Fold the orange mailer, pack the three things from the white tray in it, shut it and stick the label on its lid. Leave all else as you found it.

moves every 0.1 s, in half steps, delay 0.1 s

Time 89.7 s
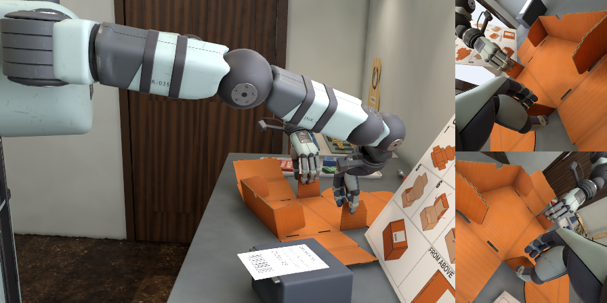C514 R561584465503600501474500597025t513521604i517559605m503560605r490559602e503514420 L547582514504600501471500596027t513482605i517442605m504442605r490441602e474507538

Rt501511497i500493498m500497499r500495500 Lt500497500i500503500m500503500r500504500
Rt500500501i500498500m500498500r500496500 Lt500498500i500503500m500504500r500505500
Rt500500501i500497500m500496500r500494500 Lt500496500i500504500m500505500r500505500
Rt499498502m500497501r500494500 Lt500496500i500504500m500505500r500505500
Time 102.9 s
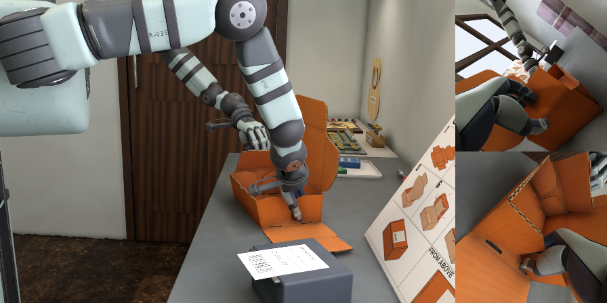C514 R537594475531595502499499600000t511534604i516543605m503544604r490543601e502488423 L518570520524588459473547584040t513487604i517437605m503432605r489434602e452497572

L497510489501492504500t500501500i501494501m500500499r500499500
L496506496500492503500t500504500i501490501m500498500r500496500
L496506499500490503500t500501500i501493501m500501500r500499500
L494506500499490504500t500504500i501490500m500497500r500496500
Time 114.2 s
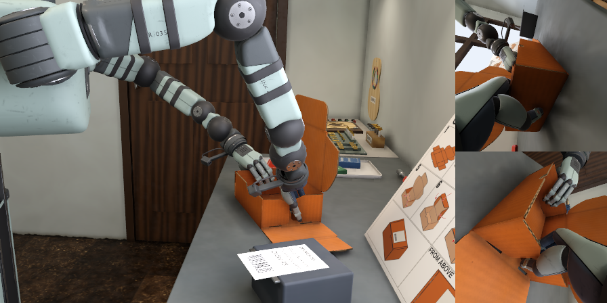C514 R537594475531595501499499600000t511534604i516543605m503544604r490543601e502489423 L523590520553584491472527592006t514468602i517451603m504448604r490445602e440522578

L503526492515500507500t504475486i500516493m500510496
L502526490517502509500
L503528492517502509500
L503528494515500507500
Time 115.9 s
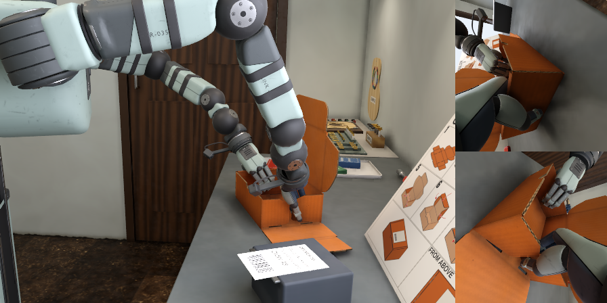C514 R537594475530595501499499600000t511535604i516544605m503544604r490544602e501488423 L523591519546588514471499596004t512469602i514453603m504452604r490450600e447516574

B500505497
B501512490
B503521482
B504530476
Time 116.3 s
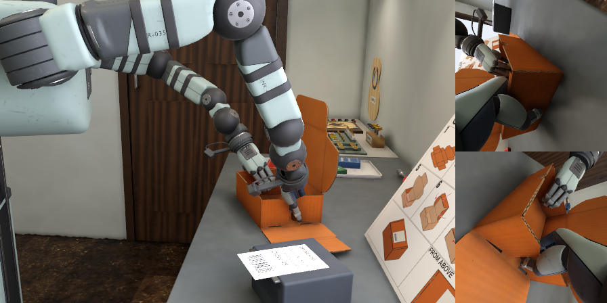C514 R537594474530595500501499600000t511535604i517544605m503544604r490544602e501488424 L524591519546588514473499596004t512469602i514453603m504452604r490450600e449516576

L498514507 B505538469
B507544464
B508550460
B509555455
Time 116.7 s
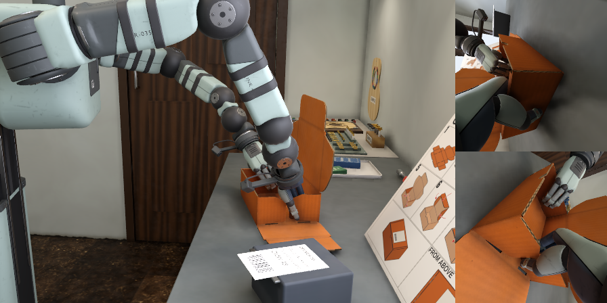C514 R536594478530595497511500599000t511535604i517544605m503544604r490543601e495488430 L528591523547588509483499599004t512468602i514452603m504451604r490449601e458516586

Li503516493m500509496r500502500 B509559451
B510562448
B511564447
B511565447
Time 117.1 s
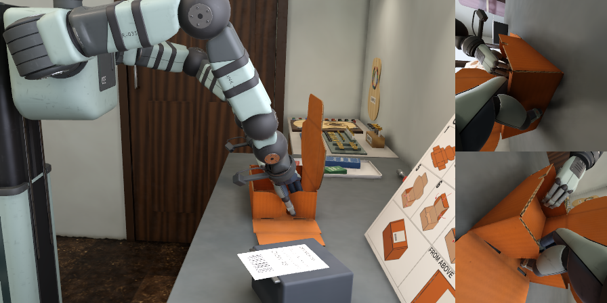C514 R535594484529595492529500596000t511535604i517544605m503544604r490543601e487488446 L535591531548588500501500600004t512468602i514452603m503451604r489449601e479516606

Lr501503499 B511565446
B511563447
B510559451
B508555454
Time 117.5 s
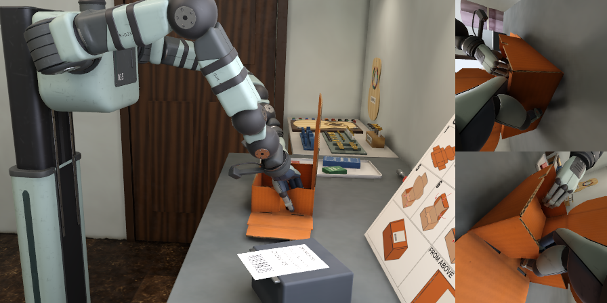C514 R536594490528595487542500591000t511535604i517544605m503544604r490543601e483488457 L542591536547588493515500599004t512468602i514452603m503451604r490450601e495516617

B508550458
L500514506504498501500 B507545463
B506538468
B504530474
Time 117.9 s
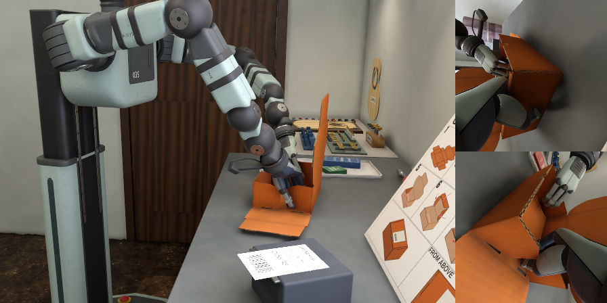C514 R537594494526595484553500585000t511535604i517544605m503544604r490543601e480488469 L549591539546588488527499596004t512468602i514452603m503451604r490450601e513516626

B503522481
B502514489
hold
hold
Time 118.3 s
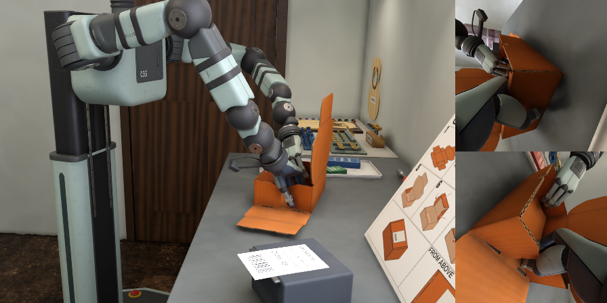C514 R538594496525595483557500582000t511535604i517544605m503544604r490543601e479488474 L552591540545588485532499595004t512468602i514452603m503451604r490450601e522516629

hold
hold
hold
R500510500500500500500 L500510500500500500500
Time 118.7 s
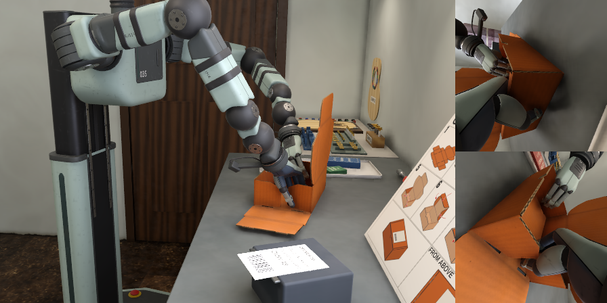C514 R538594496525595483557500582000t511535604i517544605m503544604r490543601e479488474 L552591540546588486532499595004t512468602i514452603m503451604r490450601e522516629

R500518500 L500518500
R500520500 L500522500
hold
hold
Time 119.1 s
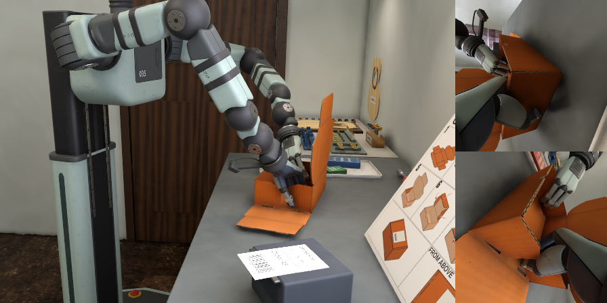C514 R538594496526595483557499582000t511534604i517544605m503543604r490542601e479488474 L552591540546587485532500595004t511469603i514453603m503452604r490450601e522516629

R494508494501498507500 L500524503
R490496490503496509500t504526487i500486493m501495497r500498499 L500528503
R492494491t501509497i500494498m501498499r500499500 L500528503t506472484i503514494m501507497r500502500
Rt500499500i501499500m500499500r500499500
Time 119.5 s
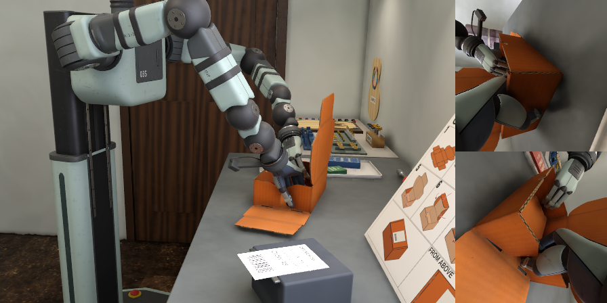C514 R537594495523596484556500583000t511535604i515545605m503545604r489544602e479487474 L552591539546587484532500595003t511469602i515453603m503452603r490450601e522516629

Ri501500500m500500499r500500499
Rt500499499i500500499m500500499 L497528506
Rt500500499i500501499m500501499r500501499
Rt501498500i500503500m500503500r500503500
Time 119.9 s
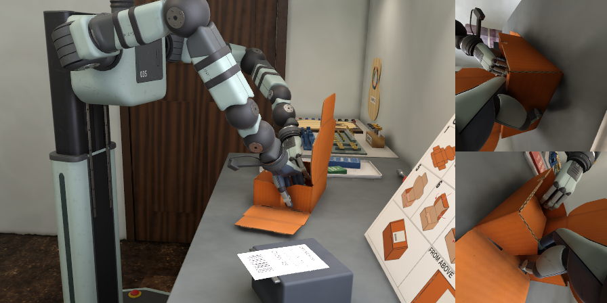C514 R536593495523596485556500583002t511531604i516546605m503545604r489545601e478487474 L552591539547587484532500595003t512468602i520453603m504452603r490450601e522516629

Rt501494500i500507500m500507500r501506500
R501500499t501492500i501508500m500509501r500509501
Ri501507500r500508501
Rt501497500
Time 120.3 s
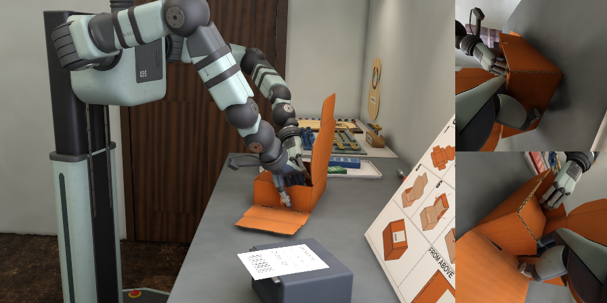C514 R536593495523596485556500583014t512525604i517552605m503553604r490551602e478487473 L552591539547587484532500595003t512469602i520453603m504452603r490450601e522516629

Rr500503500
R499498499t501498500i500502500m501502500r500503500
R496476493500492500500i500502500m501503500r500503500
R495452486501484501500
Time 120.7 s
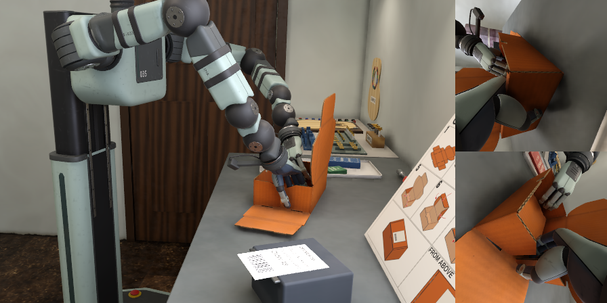C514 R536592495523596485555500584020t513523604i517556605m503556605r489556602e478487473 L552591539547587484532501595003t512469602i520453603m504452603r490450601e522516629

R490432479504486501500t500497500i500503500m500503500r500503500
R486422471508494500500
R482420464511500500500
R478428457511504500500
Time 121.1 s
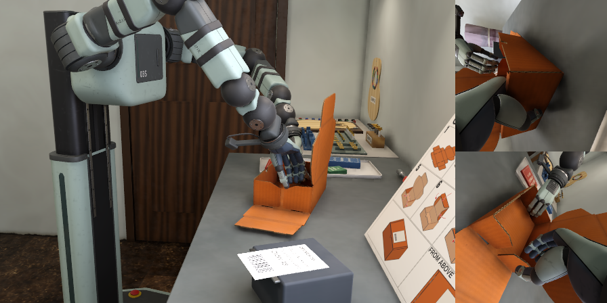C514 R533575489524597492549495587026t513520604i517559605m503559605r489559602e470474469 L552591539547587484532501595003t512469602i520453603m504452603r490450601e522516629

R470452443511508497500
R462476429511508495500
R458498421513508493500
R460508424510508493500
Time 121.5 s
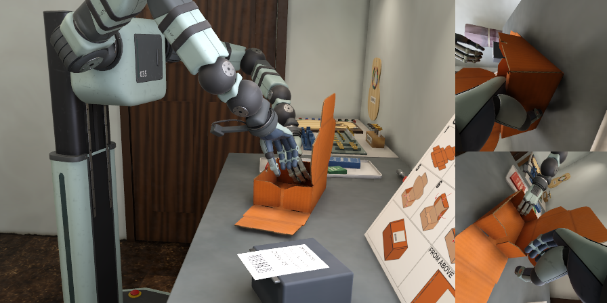C514 R527567477527596498553487584027t513520604i517559605m503559605r489560602e462470461 L552591539547587484532501595003t512468602i520453603m504452603r490450601e522517629

R475508454506506494500
R493504484501502499500
hold
hold
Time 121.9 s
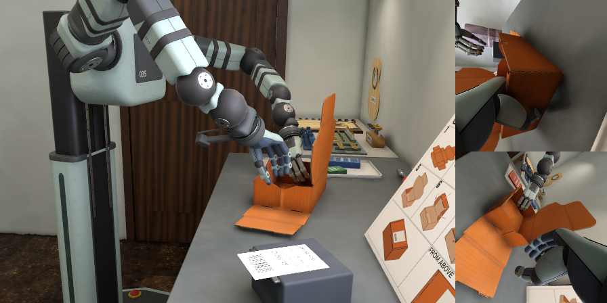C514 R522569469530596500555483582027t513520604i517559605m503559605r489560602e456473454 L552591539547587484531500595003t512469602i520454603m504452603r490450601e522516629

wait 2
R501502499
R506502497
R506502497
hold
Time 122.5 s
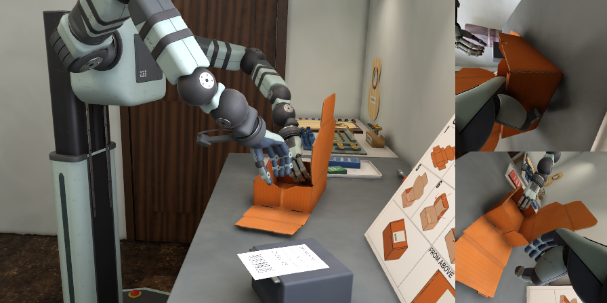C514 R523569469529596500555483582027t513520604i517559605m503559605r489560602e456473454 L552591539547587484532500595003t512469602i520454603m504452603r490450601e522516629

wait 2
Rt500497501i500503501m500499499
Rt500490502i499512502m500488492r500492496
Rt500479501i497522501m501478476r501478483
Rt500475499i496524499m502480466r502474465
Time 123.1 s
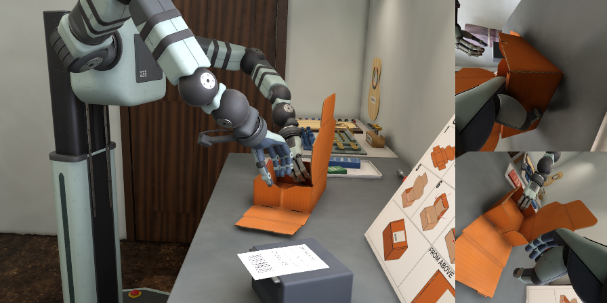C514 R523569469529596500555483582033t512514605i517566607m503552600r489555600e456473454 L552591539547587484532500595003t512469602i520454603m504452603r490450601e522516629

Rt500479497i496519496m502489468r503483463
Rm501499482r502495472
Rm500500491r500500488
Rr500499495
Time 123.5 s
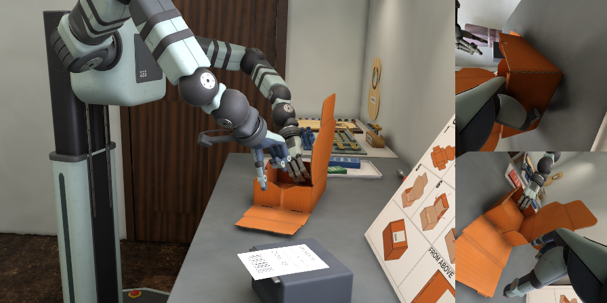C514 R523569469529596500555483582058t513491603i513586605m505537565r492533560e456473454 L552591539547587484532500595003t512469602i520454603m504452603r490450601e522516629

Ri500503499r500500497
hold
R500506497t500502501i500501500
R499512496
R499518493501500499500t500505502i500499501
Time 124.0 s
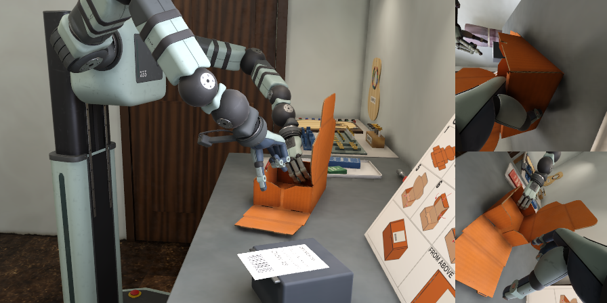C514 R523570468529596500555483582059t512490603i513587605m505536563r492534556e456474454 L552591539547587484532500595003t512469602i520454603m504452603r490450601e522517629

R497520491t500509502i500494502m500500499r500500499
R497520491t500503500i500499500m500501500
R499520493503500500500t500503500i500498500
R499520493t501500500i500498499
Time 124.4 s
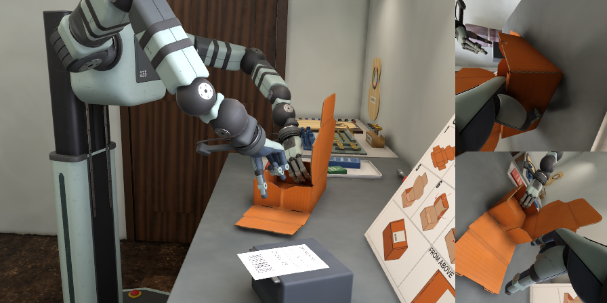C514 R523573467530595501555482582051t512496605i513583606m505536562r492534555e457477453 L552591539547587484531500595003t512469602i520454603m504452603r490450601e522516629

R497520491i500499498
R499518493t501502499i500501498m500499500
R500518492501500499500t500505495
R499520493t500503495i500498494
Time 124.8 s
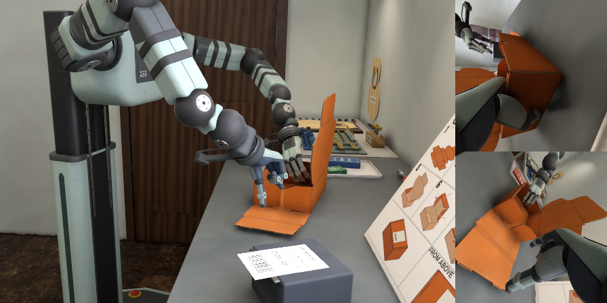C514 R522577465530595502555481581048t513497605i513579606m505537563r492534555e457481451 L552591539547587484531500595003t512469602i520454603m504452603r490450601e522516629

R497520491t499502495i500496494
R499520493t499503494i500496494
R499520493501500499500t500504494i500496494
R497520491t500505494i500496494
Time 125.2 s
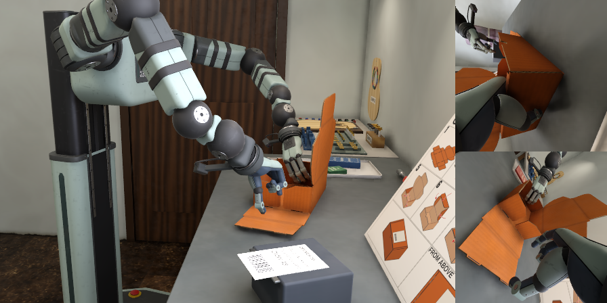C514 R522582464531595503555480581041t513502599i513576599m505536563r492534555e457485450 L552591539547587484531500595003t512469602i520454603m504452603r490450601e522516629

R497520491t500505494i500496494
R500514494t500504499i500497500
R500508497t500510499i501490499m500500498r500500499
Rt500502499i500499500m500501500r500500501
